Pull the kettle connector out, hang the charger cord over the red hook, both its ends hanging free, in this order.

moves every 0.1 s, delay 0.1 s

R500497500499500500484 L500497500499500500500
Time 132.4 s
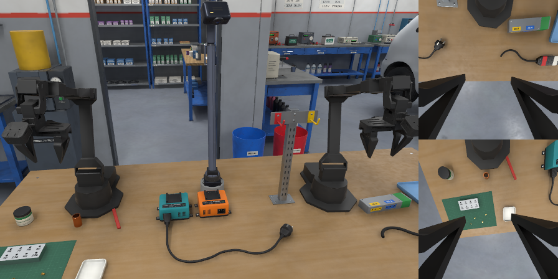C524 R387594426500600501600500503066 L622594433500600501600500503066

R504499502
R510503505
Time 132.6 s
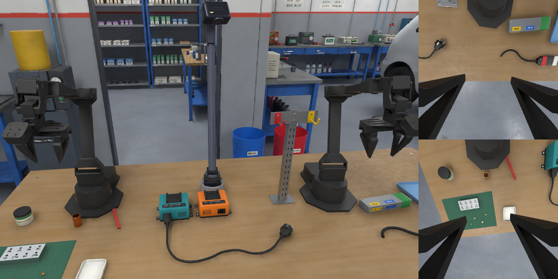C524 R387594426500600501600500503059 L622594433500600501600500503066

R522511509500499500500
R535519513
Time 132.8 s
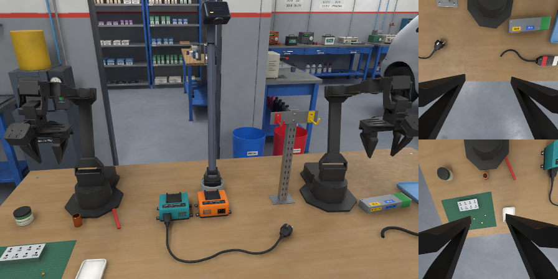C524 R389595426500600502600500503050 L622594433500600501600500503066

R546526515500498500500
R553530516501497500500
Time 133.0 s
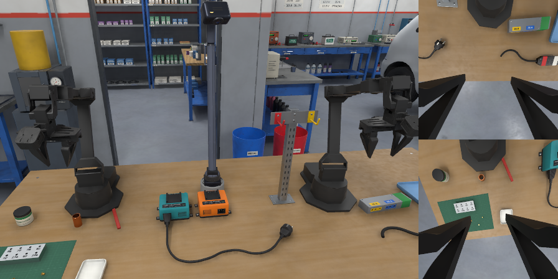C524 R395599428499600503600500502050 L622594433500600501600500503066

R556534516502497500500
R557536516502497500500
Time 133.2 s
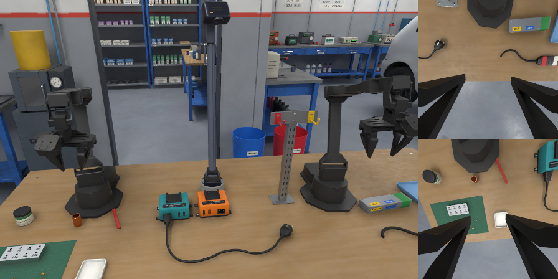C524 R404604431499600504600501503050 L622594433500600501600500503066

R557539515503497500500
R557539515503497500500
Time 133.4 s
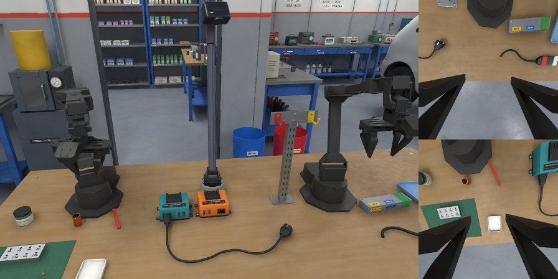C524 R413610433499600506600501504050 L622594433500600501600500503066

R557538516503497500500
R557537517502497500500
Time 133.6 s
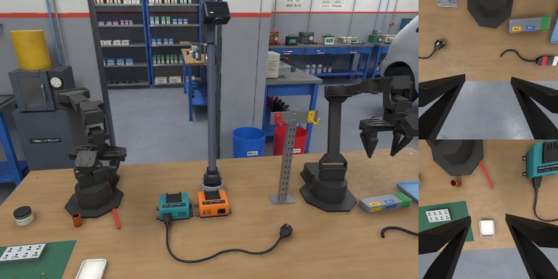C524 R422617435498600508600501506050 L622594433500600501600500503066

R558536517502497500500
R559534516
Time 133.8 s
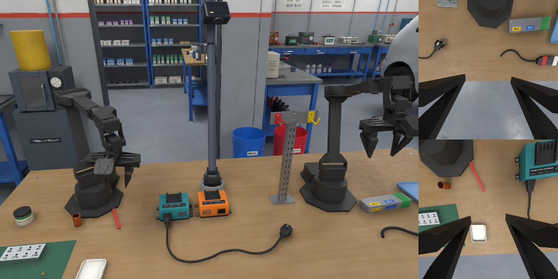C524 R431623438498600509600502507050 L622594433500600501600500503066

R560534515502498499500
R559534515502498498500
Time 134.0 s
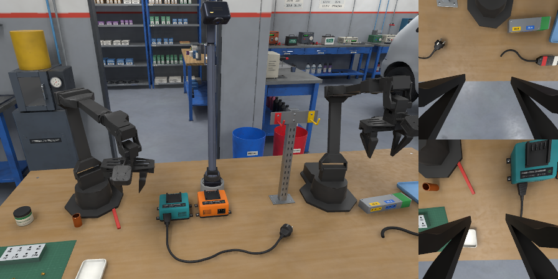C524 R440629440497599510600502508050 L622594433500600501600500503066

R555538514502497498500
R548545516502498499500
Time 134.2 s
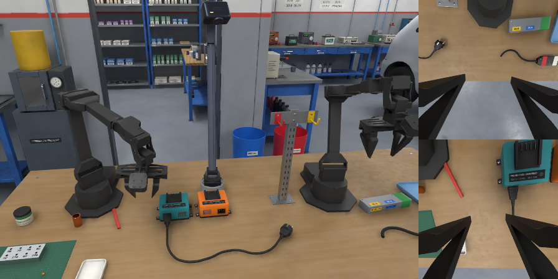C524 R449635443497599512600502509050 L622594433500600501600500503066

R536551516503498499500
R523552516503498499500
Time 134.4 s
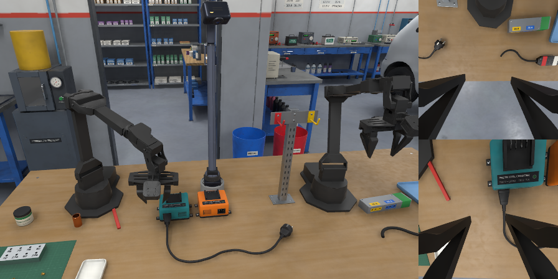C524 R457643445496599514599502510050 L622594433500600501600500503066

R511545513
R505533509502499500500
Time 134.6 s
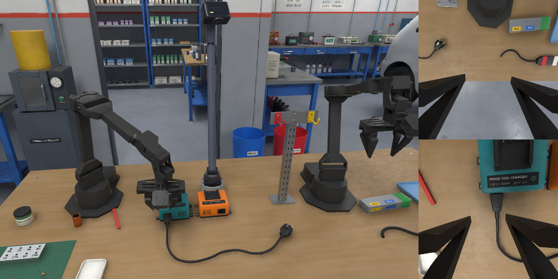C524 R460652448496599516599502511050 L622594433500600501600500503066

R502520505
hold
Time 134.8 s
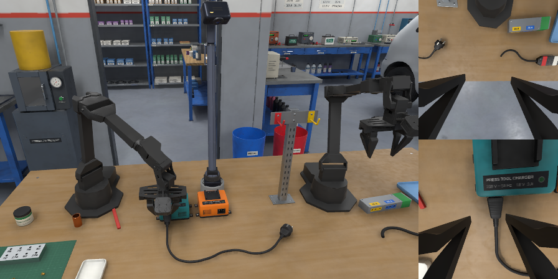C524 R461657449496599517599502512050 L622594433500600501600500503066

hold
hold
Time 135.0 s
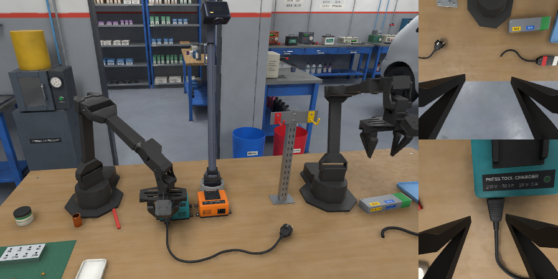C524 R460659449495598517599503512050 L622594433500600501600500503066

R502500501500500499494
R503504503
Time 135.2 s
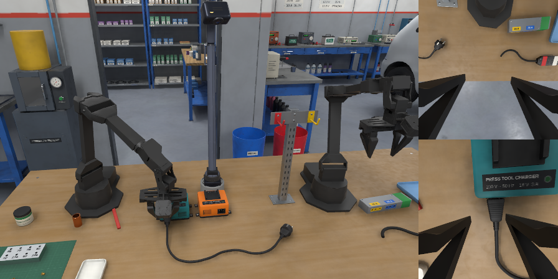C524 R460659449495598517599502512050 L622594433500600501600500503066

R504509506
R505517511500501499500
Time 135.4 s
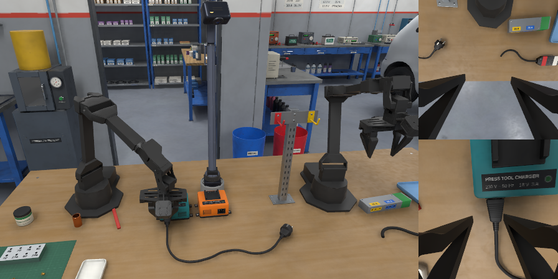C524 R461660449496598517599502512044 L622594433500600501600500503066

R506522514
R505520515
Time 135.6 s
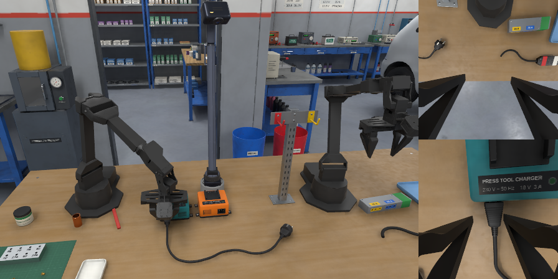C524 R461663451496598517599502511044 L622594433500600501600500503066

R504514513499501499500
R502507509
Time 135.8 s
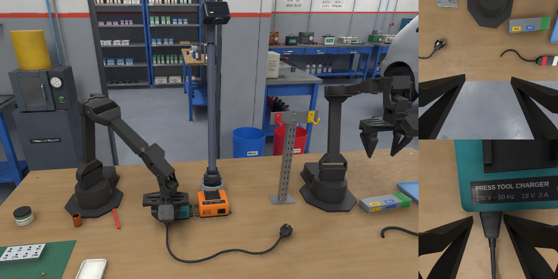C524 R462666453496598517599502511044 L622594433500600501600500503066

hold
hold
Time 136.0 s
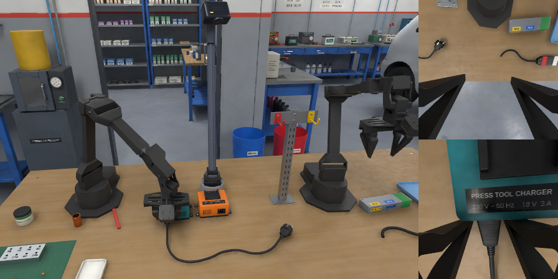C524 R462667455496599517599502511044 L622594433500600501600500503066

R501499501500500499460
R501499501500500499460
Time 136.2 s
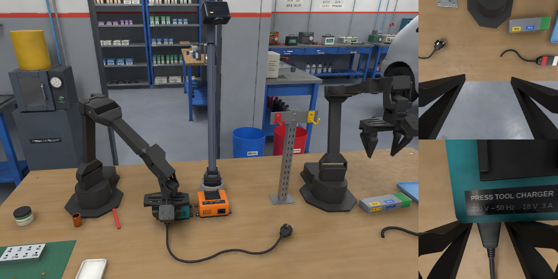C524 R462668455496599516599502510044 L622594433500600501600500503066

R501499501500500499460
hold
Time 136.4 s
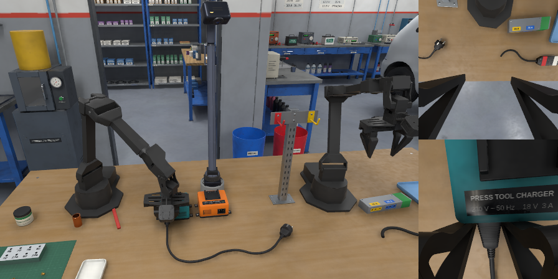C524 R463668455497599516599501510029 L622594433500600501600500503066

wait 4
R500496487498502499500
R501494473496505498500
R500493463495507497500
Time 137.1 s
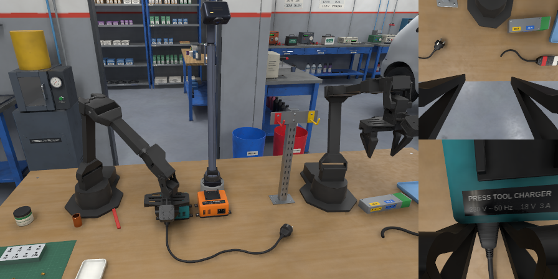C524 R463668455497599516599501510027 L622594433500600501600500503066

R499492452494510496500
R498491442492512495500
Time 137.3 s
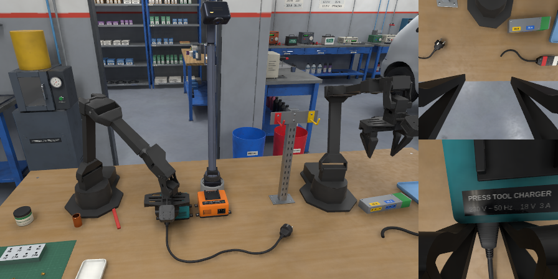C524 R463668455497599517599502510027 L622594433500600501600500503066

R497490431491515494500
R497490426
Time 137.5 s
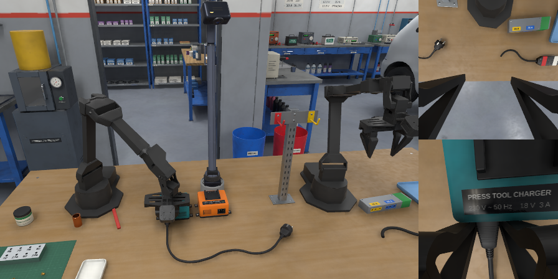C524 R463668454496599517599502510027 L622594433500600501600500503066

R497489425490515494500
R495490441492512495500
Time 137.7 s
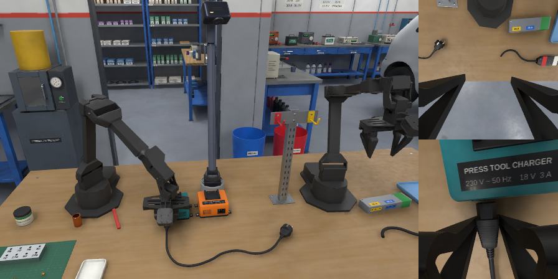C524 R462667444500599513600499503027 L622594433500600501600500503066

hold
R507495496
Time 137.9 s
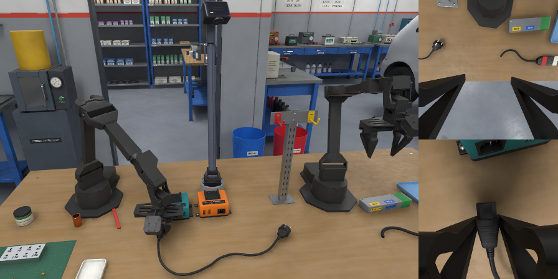C524 R460666436502600509600498496027 L622594433500600501600500503066

hold
hold
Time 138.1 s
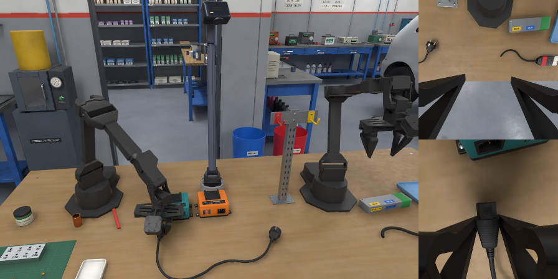C524 R460666436502600509600498496027 L622594433500600501600500503066

hold
R504501496501500500500
R503507495503500501500
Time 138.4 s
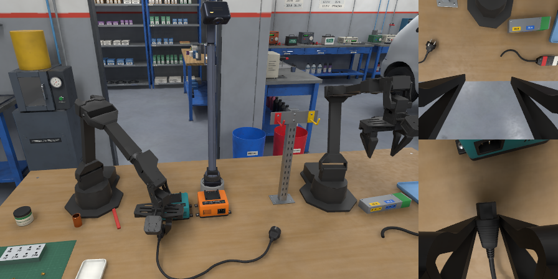C524 R460666436502600509600498496027 L622594433500600501600500503066

R501510495505500502500
R501509495505500502515
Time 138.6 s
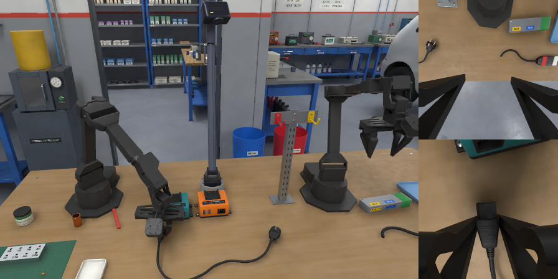C524 R460668436500599512600500497027 L622594433500600501600500503066

R502505496
hold
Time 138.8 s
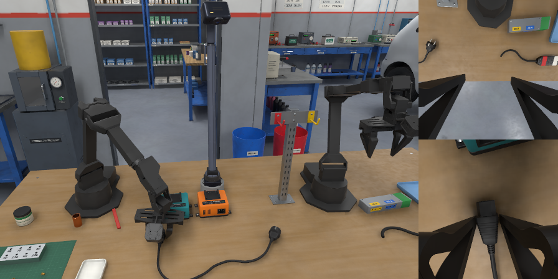C524 R459670435499599515600502497036 L622594433500600501600500503066

hold
R507499497499501498500
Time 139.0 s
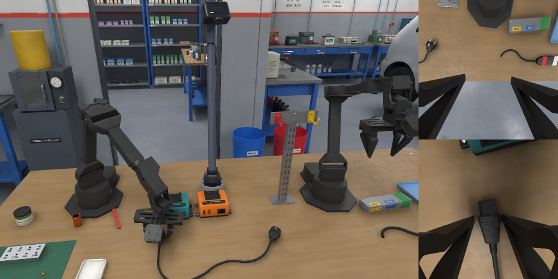C524 R459670435498599516600503498040 L622594433500600501600500503066

R508492495498499496500
R509482494496496494500
R510471491494491491500
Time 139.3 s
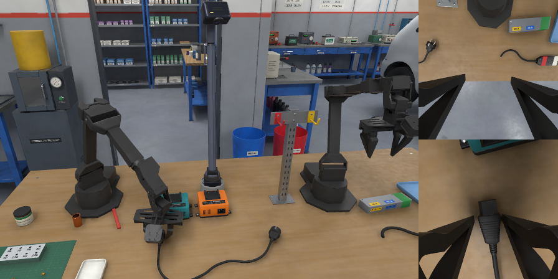C524 R459670435498599516600502498041 L622594433500600501600500503066

R511460489493486489500
R513457487492483487500
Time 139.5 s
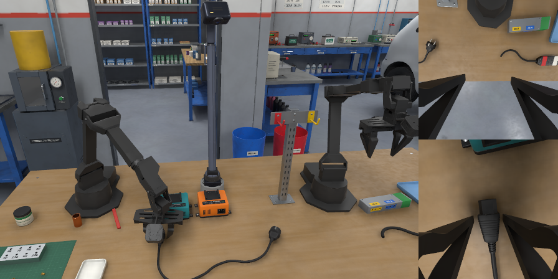C524 R459669435499599515600500502042 L622594433500600501600500503066

R514462486492481487500
R516471484492481487500
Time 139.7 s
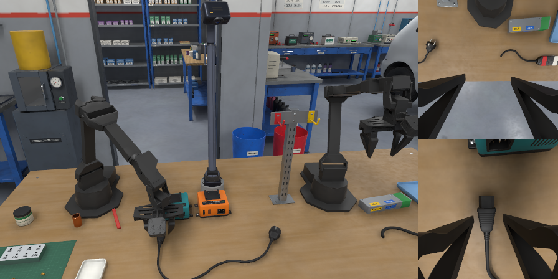C524 R461664433503599512599495512042 L622594433500600501600500503066

R519479483492481487500
R521487482492481487500
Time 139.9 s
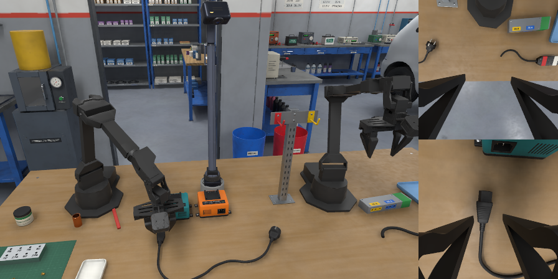C524 R462660432507599510597491524042 L622594433500600501600500503066

R522493482493481488500
R522497482493481488500
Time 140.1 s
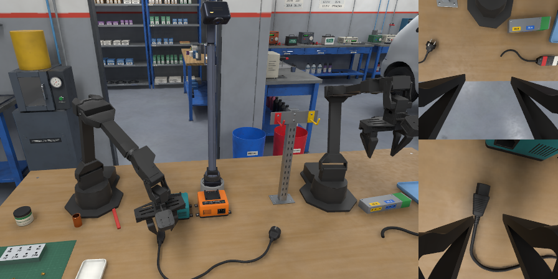C524 R464659430512599507592486536042 L622594433500600501600500503066

R522499482493481488500
R522497483493481488500
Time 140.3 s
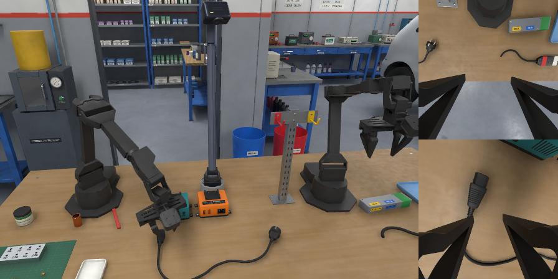C524 R467660428517598506586482547042 L622594433500600501600500503066

R522495483493481487500
R522495483493481487500
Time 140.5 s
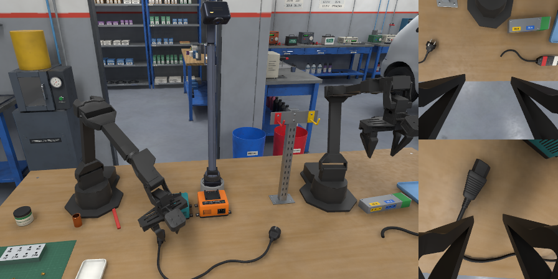C524 R470660425522597505579479558042 L622594433500600501600500503066

R522495482493482487500
R521494483493482488500
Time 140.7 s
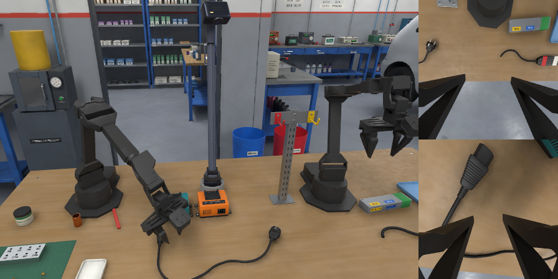C524 R473661424527596505570477568042 L622594433500600501600500503066

R521494483494482488500
R521493484494481488500
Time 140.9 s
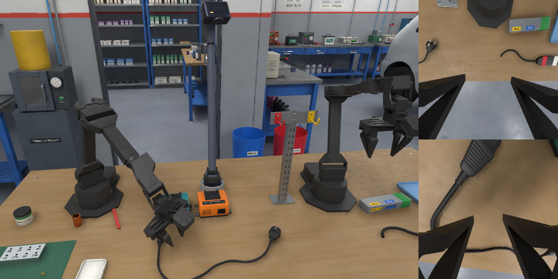C524 R476661421532595505560476576042 L622594433500600501600500503066

R520494484494481487500
R520493484493482487500
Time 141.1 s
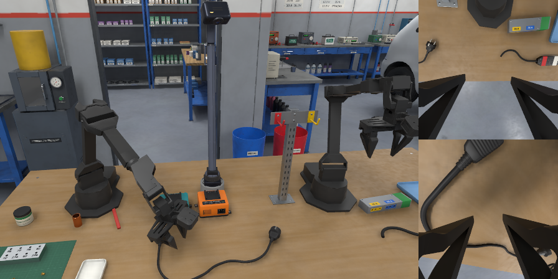C524 R478661420537593507549475583042 L622594433500600501600500503066

R520493484493482487500
R521493484493482487500
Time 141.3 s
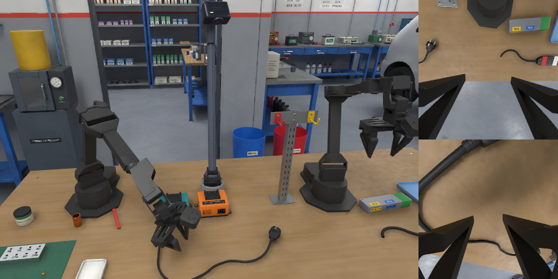C524 R481661418541591508537475589042 L622594433500600501600500503066

R521493484494482487500
R520493484494482488500
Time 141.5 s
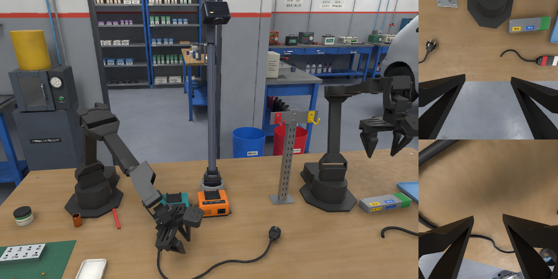C524 R483661416546588510525477594042 L622594433500600501600500503066

R519493484494481488500
R519493484494481488500
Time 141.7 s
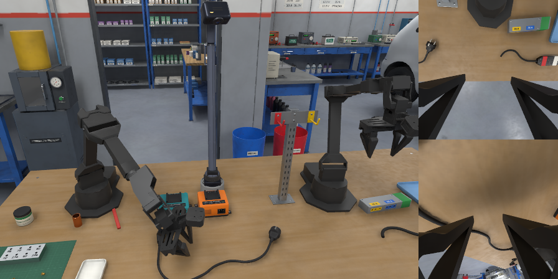C524 R486661414550586512513479597042 L622594433500600501600500503066

R520494484494481488500
R520493484494481488500
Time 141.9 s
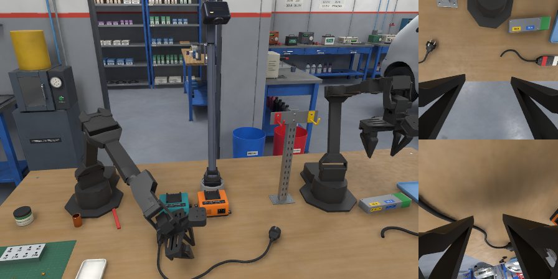C524 R489662412553583516500482598042 L622594433500600501600500503066

R521493484494481488500
R521492484494480488500
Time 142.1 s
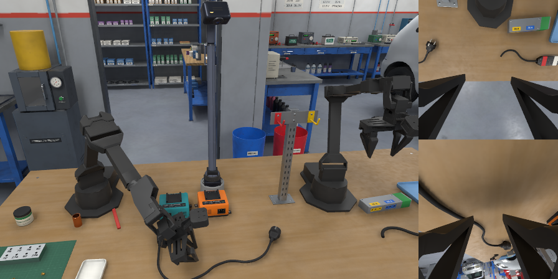C524 R491662410556581519487485598042 L622594433500600501600500503066

R520492483495481488500
R519492483495482488500
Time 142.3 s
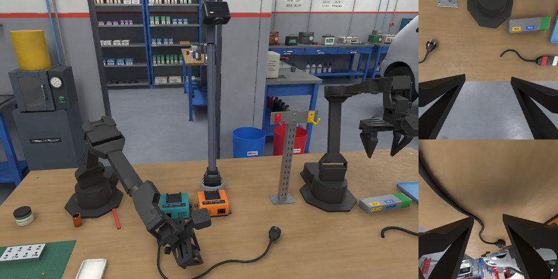C524 R494662408558578523475490596042 L622594433500600501600500503066

R517492484495485490500
R514492487496488492500
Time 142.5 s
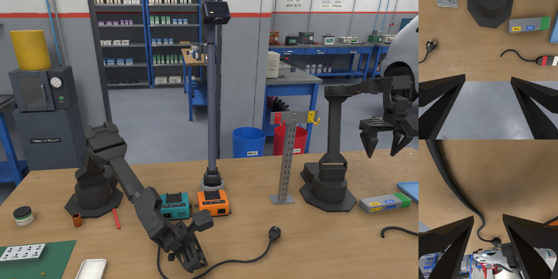C524 R497663406559576528464494593042 L622594433500600501600500503066

R511491491497492494500
R508491494498495495500
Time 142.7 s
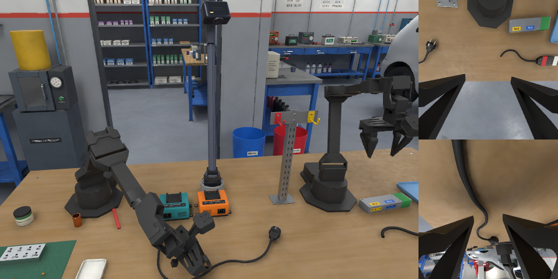C524 R499663404560574531457497590042 L622594433500600501600500503066

hold
hold
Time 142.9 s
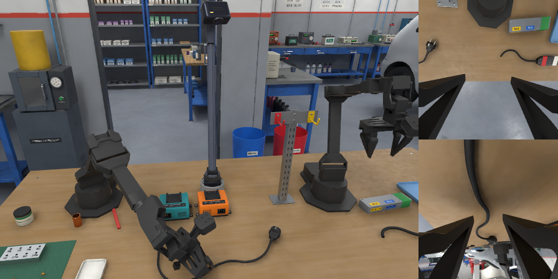C524 R500663403560573533453499588042 L622594433500600501600500503066

hold
R503494495500500496484
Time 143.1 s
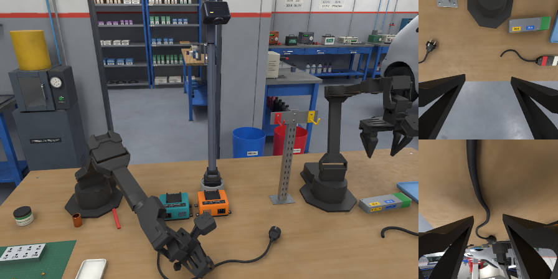C524 R500663403560573533452499588042 L622594433500600501600500503066

R504498494501500494500
R504503494502499491500
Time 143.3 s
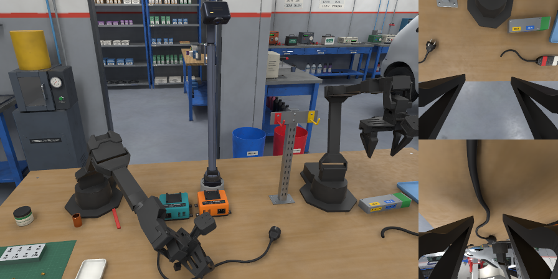C524 R500663403560572534452499588039 L622594433500600501600500503066

R504505493503499490500
R503503494503499491500
